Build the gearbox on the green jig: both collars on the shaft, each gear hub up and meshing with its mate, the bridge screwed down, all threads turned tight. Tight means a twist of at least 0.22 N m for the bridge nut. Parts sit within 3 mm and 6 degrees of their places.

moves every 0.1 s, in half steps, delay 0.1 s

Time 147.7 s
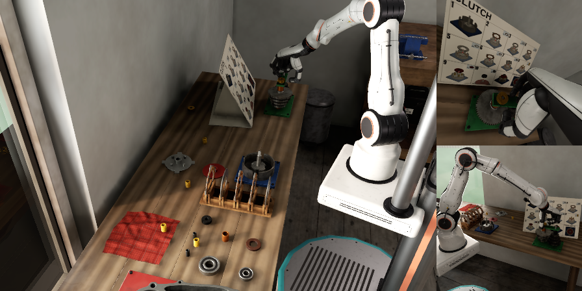C536 R576715670498600501424498565023t524534655i524596655m509562605r486557594l470555584e625600564

Ri500503501
hold
R500498498
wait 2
R481498503
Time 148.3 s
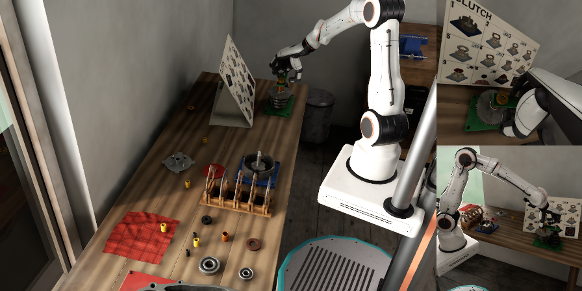C536 R576715670498600501424498565025t524534655i524600656m509562605r486557594l470555584e625600563

R465500504
R467500488
R476498472
R464498470
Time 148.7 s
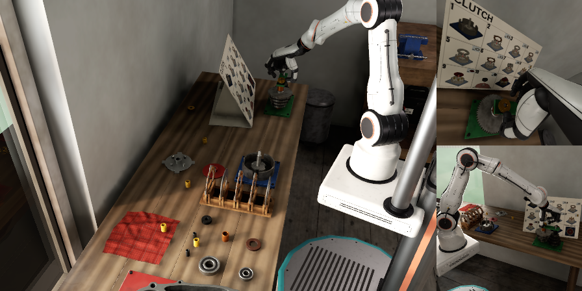C536 R570715669499600501424498565028t521531655i524600656m509562605r486557594l470555584e623600564

R460498475
R496500463t503506498
R546500455t501506498
R552498478500500500500t500502500
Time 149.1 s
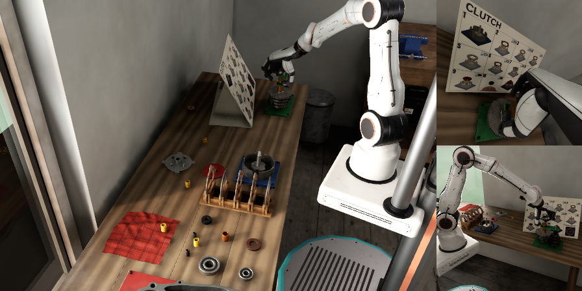C536 R568715661499600501424498565025t524534654i524600656m509562605r486557594l470555584e622598559

R536498514t499499500
R538500527i499498499
R544498526
R504500535i500491498
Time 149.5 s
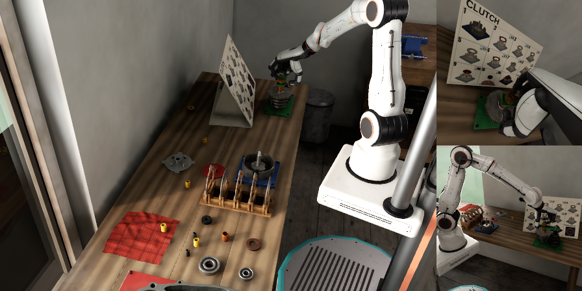C536 R576715664499600502424498565029t524534654i523607658m509562605r486557594l470555584e625598558

R458500544i501490497
R448498518i500496499
R466498482i500501500
R464496470t502502500i500502501
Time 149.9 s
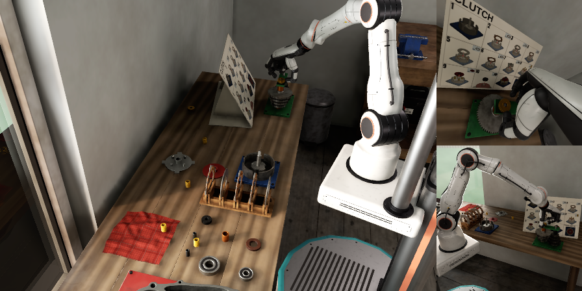C536 R570715669499600501424499565027t521531655i524597655m509562605r486557594l470555584e623601564

R460498473t504504500
R496498463
R544498455t502506499
R554498479t500502499
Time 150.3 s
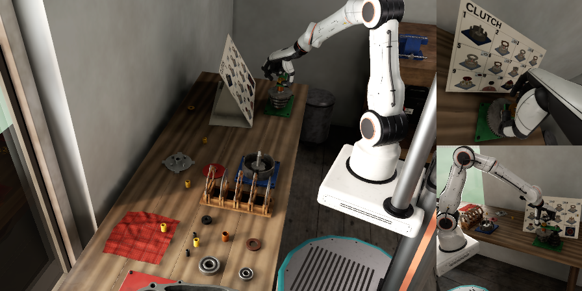C536 R568715662499600501424498565025t524534655i524599656m509562605r486557594l470555584e622598559

R536498516t499499500
R538500529i499498499
R543500523i499495499
R507500534i500492498
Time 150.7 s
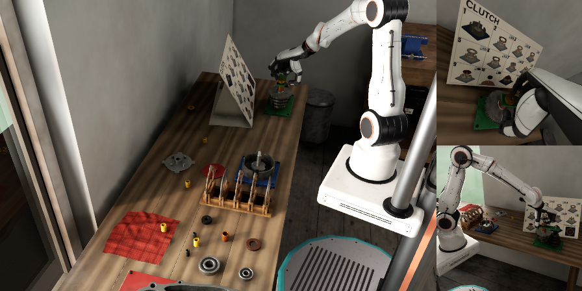C536 R575715664499600502424498565029t524534655i523607658m509562605r486557594l470555584e625598558

R460500544i501490498
R450500518i500497499
R464498482i500501500
R464496470
